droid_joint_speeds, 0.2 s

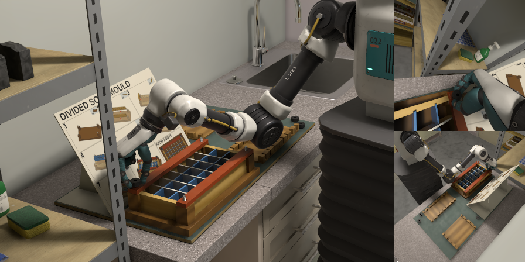R joints 22 22 100 6 -88 27, 522 -395 113, 0 1 -100, 89 -46 0, 19, tips 15 27 124, 24 62 126, 6 61 125, -10 41 61, -21 40 55. Torso joints 451. Base. Camera 1319 734 815, -61 -69 -39, -73 68 -6

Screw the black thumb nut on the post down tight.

[0.31, -0.49, -0.47, -1.25, -0.39, 1.11, 0.95, 0.000, 0.000, 0.000, 0.000, 0.000, 0.000, 0.001, 0.007, 0.002, 0.000, 0.000, 0.000, 0.000, 0.000, 0.000, 0.000, 0.000, 0.000, 0.00]
